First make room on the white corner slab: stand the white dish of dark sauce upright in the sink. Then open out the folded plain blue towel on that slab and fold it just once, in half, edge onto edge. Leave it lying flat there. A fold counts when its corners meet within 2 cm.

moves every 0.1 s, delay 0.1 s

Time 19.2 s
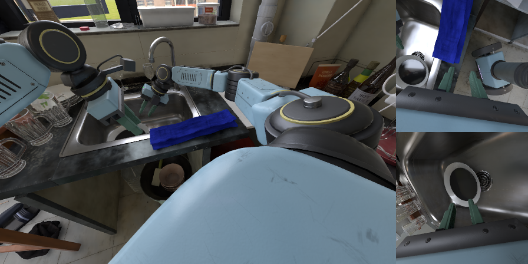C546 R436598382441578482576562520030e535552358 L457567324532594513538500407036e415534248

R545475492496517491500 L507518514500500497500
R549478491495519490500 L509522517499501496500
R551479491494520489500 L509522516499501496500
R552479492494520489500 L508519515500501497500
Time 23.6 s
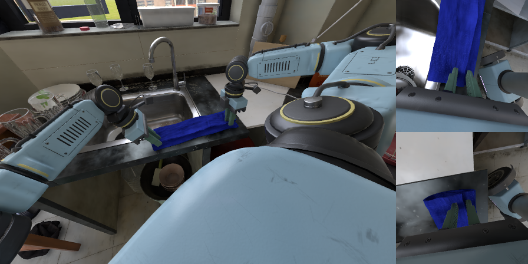C546 R532597363502600495537495407020e595523333 L463596336546588513535496406020e429551254

R499501503500500500497 L499502502e502495502
R500501502500500500493 Le500493502
hold
R500501500500500500504 L499502501500500500495e498493501
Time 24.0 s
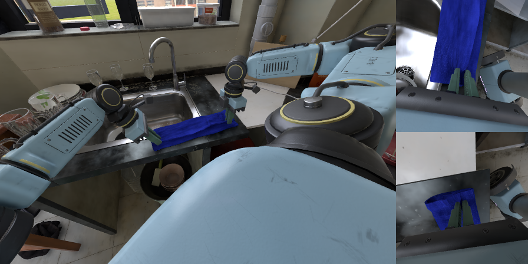C546 R532597364502600495537495407004e595523334 L463596337546588513534495406012e430549255

Le498492501
R499501502500500500495 L499501502
R499501503 L499502502
R499501503 L499502502
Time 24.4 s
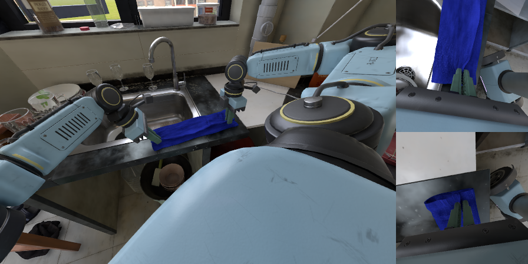C546 R532597364502600495537495407006e595523334 L463596337546588513534495406005e429546256

hold
hold
L499501501
hold
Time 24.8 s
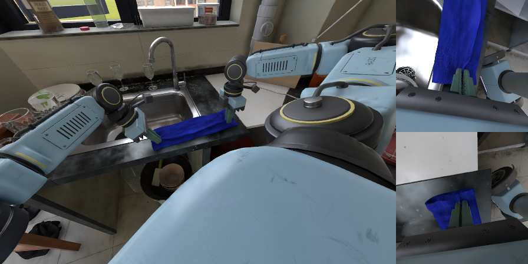C546 R531597365502600495537495407003e594523334 L462596337546588513534495406005e430546256

hold
hold
R500497501 L500498501500499501500
R499492501 L499493501501499502500
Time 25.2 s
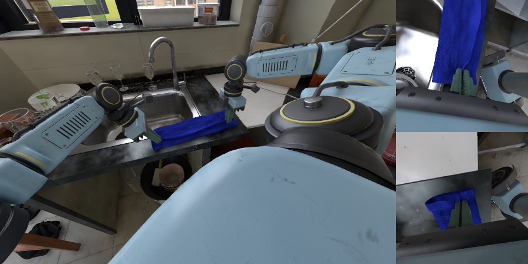C546 R531597365502600495537495407003e594523334 L462596337546588513534495406005e430546256

R499484502501500500500 L499485502502499503495
R499477503 L499478503503499504500e493484499
R499472503502500501500e504501496 L499473503503498504500e492480499
R499470503502500501500e504502496 L498471503503498504500
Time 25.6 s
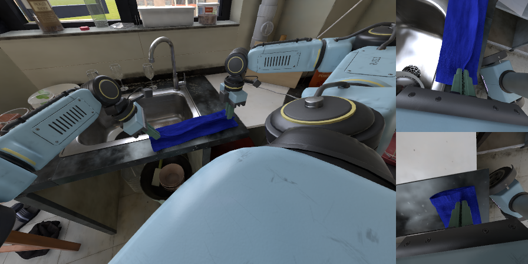C546 R531590365502600496537496407003e595523333 L462590338542589516536499407003e428542256

R499471503502500501500 L499472503503498505500
R499475503 L499475503503498504500
R499482502501500500500 L499482502503499503500
R499488501 L499489502502499502500
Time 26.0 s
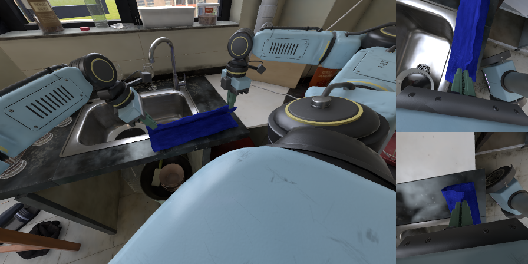C546 R531578367500600499537499407003e596523332 L462578339536591521538506408003e426534255

R499494501 L500495501
hold
hold
hold
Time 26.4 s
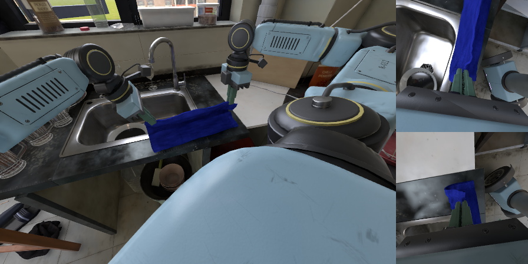C546 R530575367500600499537499407003e596523332 L461575340534591523539508408003e426533255

R501496500502500501500 L500495500501500501500
R502489500503500501500 L501489500
R503479499504500502500 L503479499502499502500
R504470499505500502500 L505470499503498503500
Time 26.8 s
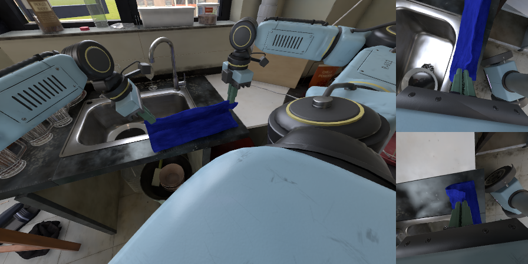C546 R531573367500600502536502407003e597523331 L462573340534591523539509408003e425531255

R506459498507500503500 L506459499505497504500
R507452498509500504500e506500491 L507452498505497504500
R509449497510500504500e508497488 L509449497505497504500e503466496
R513449497510500504500e510485481 L512449497506497505500
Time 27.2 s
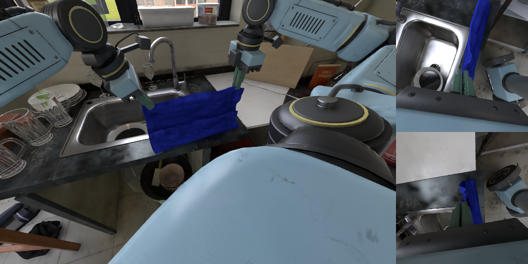C546 R533556366495599512536513408003e600522327 L464556339528591530542516411003e425522254

R519451495510499504500e514475469 L518451495507497505500
R523455494510499504500e515478464 L524455493508497504500
R529463493509500504500e517485458 L530463492508497503500
R534473492508500503500e516492456 L534473491507497503500
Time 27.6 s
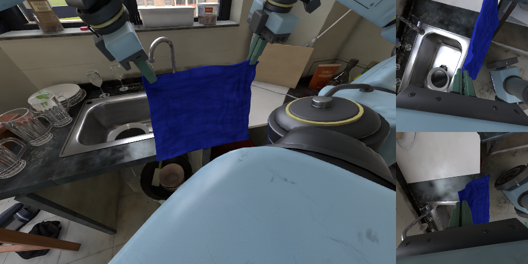C546 R541534364489596527536529411003e605514316 L472535337520590540544528415003e428507251

R533484494507500502500e514503463 L533484493506497502500
R528495498505500502500 L528495497506498501500
R519507506503500501500 L519507505506500499500
R511515512 L510516512506500498500
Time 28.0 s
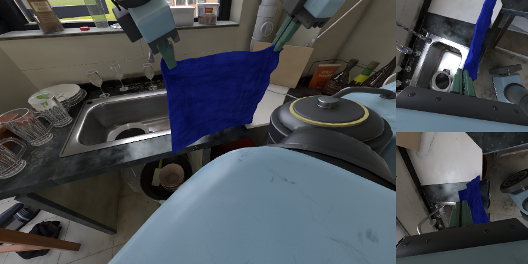C546 R555527362485592536534539415003e611514300 L486527334515586549546537420003e432500251

R500520520501500500500 L500521520507501496500
R493522527 L494522526509501495500
R489520531502500500500 L488520531511501495500
R487517532 L487517533513501495500
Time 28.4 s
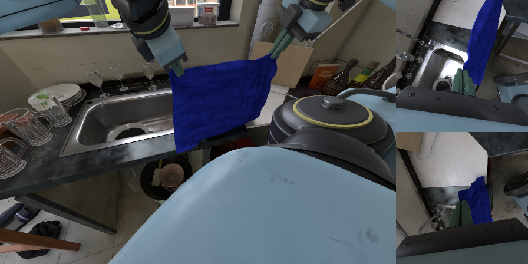C546 R556535370485592537534540415003e611517302 L487535342520579558548543424003e430508253

R487515532502500501500 L487516532514501495500
R487516531503500501500 L487516531514501495500
R489520527504500501500 L489519527513501495500
R491524523503500501500 L490524523512500496500e494525500
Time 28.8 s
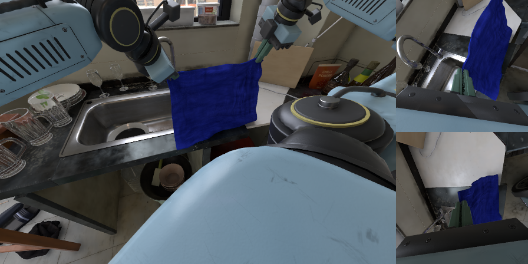C546 R550542384484590540534543416003e608518312 L482542356527565571550554432003e427519254

R494530517502500501500 L493530517509500497500e496524500
R496534510502500501500 L496535511505501498500e498524500
R499536502501500500500 L499537503501501499500
R502536494498500499500 L502536495497501500500
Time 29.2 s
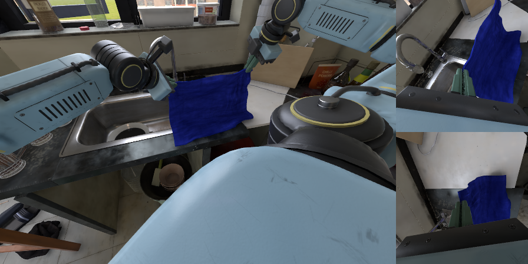C546 R547555391483589542533546418003e607520315 L478555364531553579552560439003e426530255

R505535487496500499500 L505535487493501500500
R508533482495500498500e504502491 L508533481489501501500
R510529477493500497500e504500490 L509530477486501502500
R510526475492500497500e504499490 L510527475485502502500
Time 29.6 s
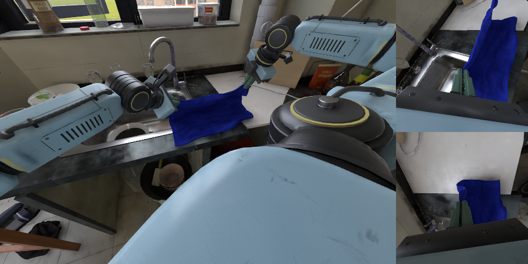C546 R549570387485591538534541415003e609520312 L480571359532561573551554433003e425537254

R509523477492500497500 L509522477486502501500
R507518482494500498500 L507518481489501501500
R505512487496500498500 L505513487492501501500
R503507492497500499500 L504507492495501500500
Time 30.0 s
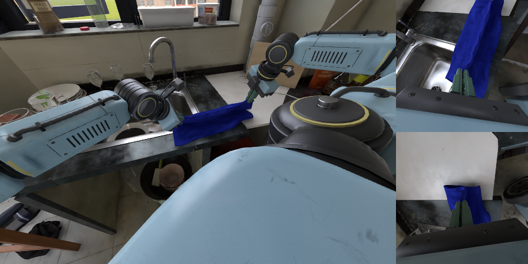C546 R553581377488595528536530412003e610520308 L484581350532574559549541423003e425537255

R502504496498500499500 L502503496
L501501499499500500500
L499500500499500500500
hold
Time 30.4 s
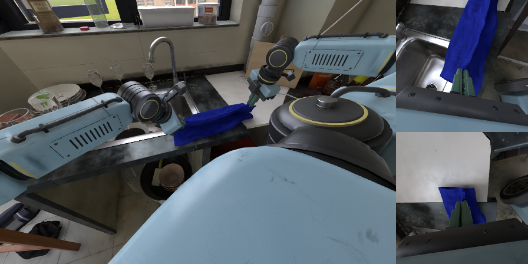C546 R554583375490596526536528411003e610519307 L485583347532577555548537420003e426538255

hold
hold
hold
hold
